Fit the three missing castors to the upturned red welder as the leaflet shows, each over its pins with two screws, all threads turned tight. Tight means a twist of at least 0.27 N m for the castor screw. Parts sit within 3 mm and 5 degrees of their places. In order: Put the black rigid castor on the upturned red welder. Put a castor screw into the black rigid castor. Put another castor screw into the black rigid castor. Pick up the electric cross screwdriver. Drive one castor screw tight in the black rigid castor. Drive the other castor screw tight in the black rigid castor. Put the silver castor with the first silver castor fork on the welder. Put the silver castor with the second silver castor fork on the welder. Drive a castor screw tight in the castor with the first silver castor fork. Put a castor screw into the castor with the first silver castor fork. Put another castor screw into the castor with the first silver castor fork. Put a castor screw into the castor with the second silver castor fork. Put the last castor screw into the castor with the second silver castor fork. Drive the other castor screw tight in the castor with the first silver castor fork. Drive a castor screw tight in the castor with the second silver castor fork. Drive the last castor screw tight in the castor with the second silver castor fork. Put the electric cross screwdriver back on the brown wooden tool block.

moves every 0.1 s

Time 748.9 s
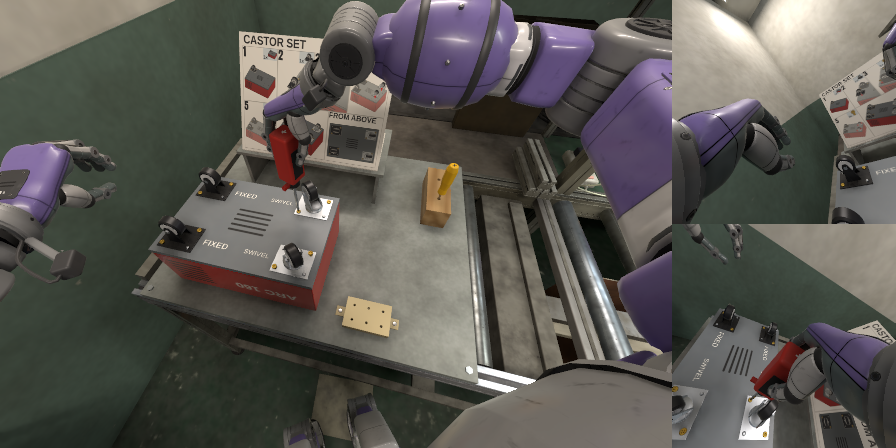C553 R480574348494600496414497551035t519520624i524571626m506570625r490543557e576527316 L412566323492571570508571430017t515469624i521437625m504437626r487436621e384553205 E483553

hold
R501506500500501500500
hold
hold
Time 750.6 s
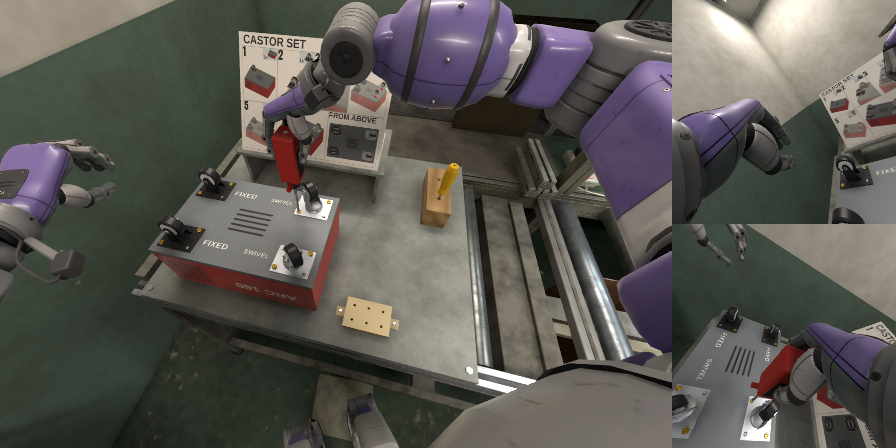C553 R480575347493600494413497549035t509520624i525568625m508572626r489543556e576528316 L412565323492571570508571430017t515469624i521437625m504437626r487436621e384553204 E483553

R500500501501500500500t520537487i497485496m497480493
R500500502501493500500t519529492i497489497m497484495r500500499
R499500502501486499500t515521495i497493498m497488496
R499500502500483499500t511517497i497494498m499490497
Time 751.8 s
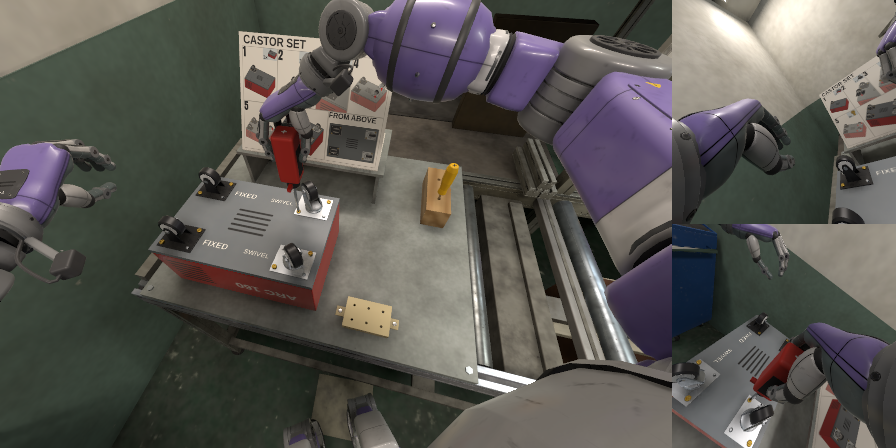C553 R480575348496600493401497511038t519518625i523571626m506570625r489542557e571531317 L412565323492571570508571430017t515469624i521437625m504437626r487436621e384553205 E483553

Rt500528493i499486497m500488496
Rt502541485i498480494m500482493
Rt502542484i498479493m500481492r500501499
R500500500500499500500r499501498
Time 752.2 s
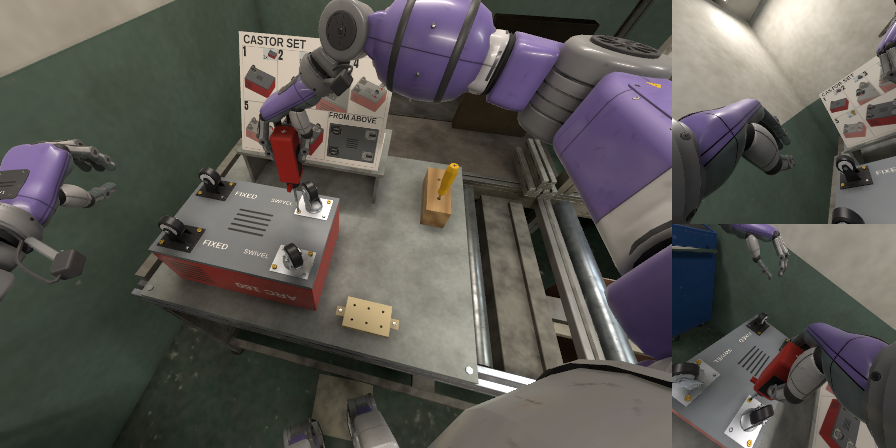C553 R480575348496600493401497511035t519520625i523571625m506570625r490542558e571531317 L412565323492571570508571430017t515469624i521437625m504437626r487436621e384553204 E483553

R499499500500496500500m499480492
R499497499499492500500i498478494
R499493499499490500500
R499483499499491500500
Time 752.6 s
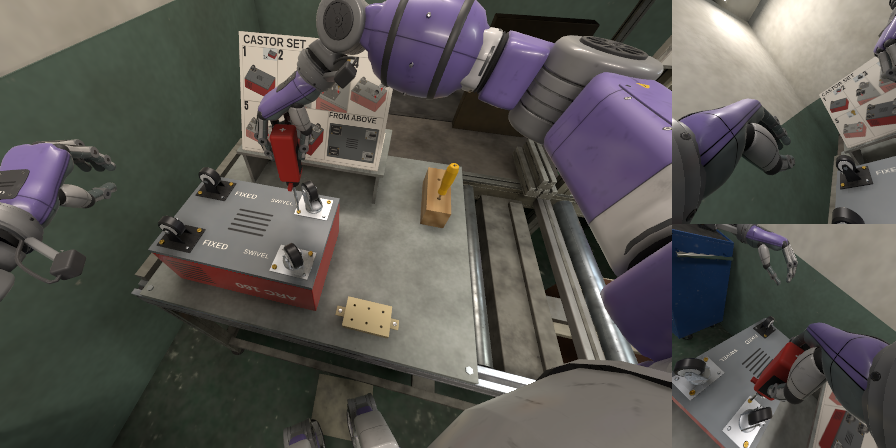C553 R479573348497600492400497499035t519520625i523571626m505570625r489543557e569532318 L412566323492571570508571430017t515469624i521437625m504437626r487436621e384553204 E483553

R498466498500495500500e494483502
R499455496500498500500e498476501
R502454491e503477499
R506465482500501500500e511483497
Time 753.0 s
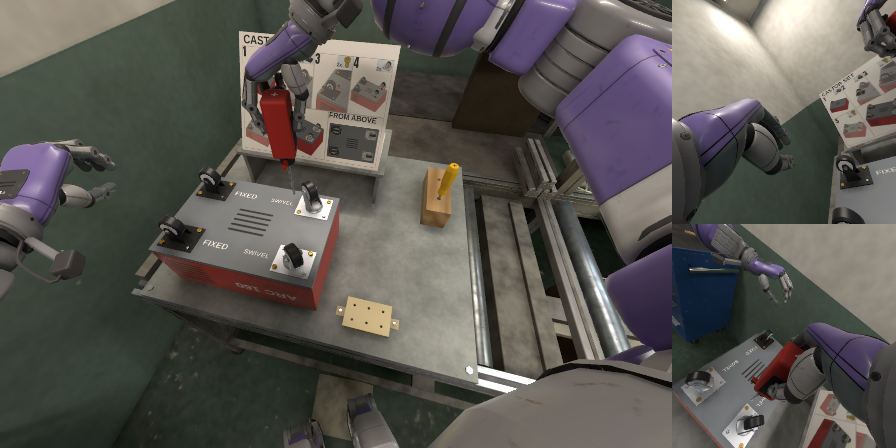C553 R480555345497600492400497496035t519520625i523571626m505570625r489543557e567524318 L412566323492571570508571430017t515469624i521437625m504437626r487436621e384553204 E483553

R512480468502501500500e525490492
R517493457502501500500e533496489
R518497453502502501500e534497487
R517504456502502501500e530499487
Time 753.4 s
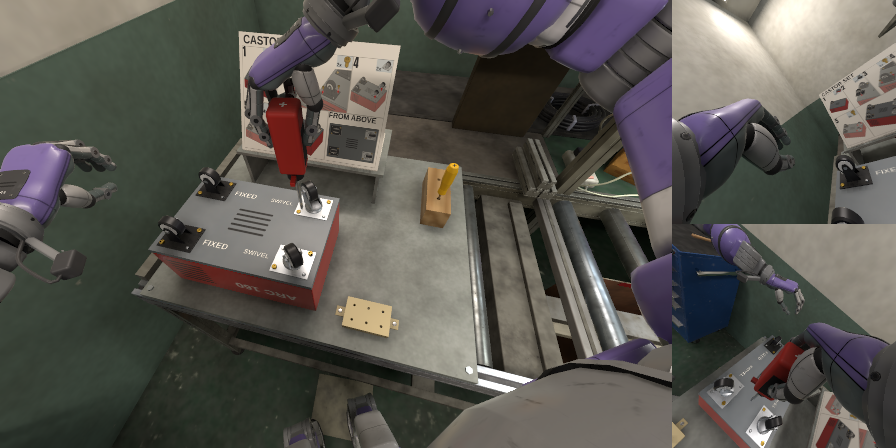C553 R486552327496600496400496498035t519520625i523571626m505570625r489543557e580520314 L412566323492571570508571430017t515469624i521437625m504437626r487436621e384553205 E483553

R513515465
R507526478500500500500
R503531490
R501529497
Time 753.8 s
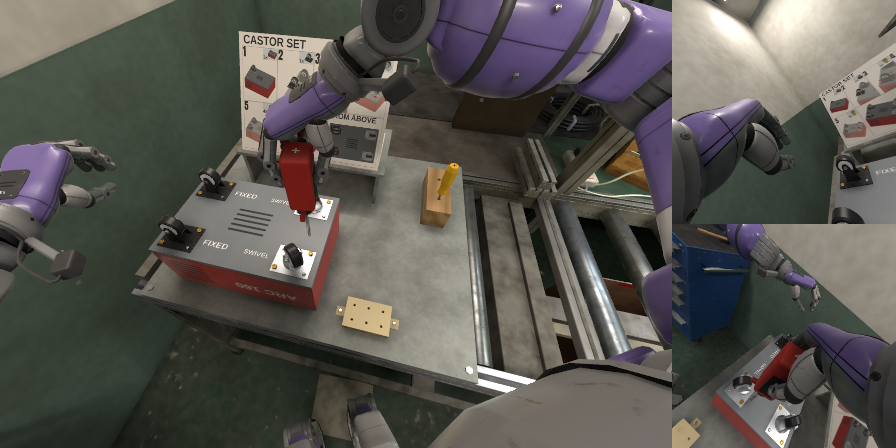C553 R489563319496600497400496499035t518520625i523571626m505570625r489543557e587524310 L412566323492571570508571430017t515469624i521437625m504437626r487436621e384553204 E483553

R500524499
R500516499t501540485i498478493r500500499
hold
R500500500
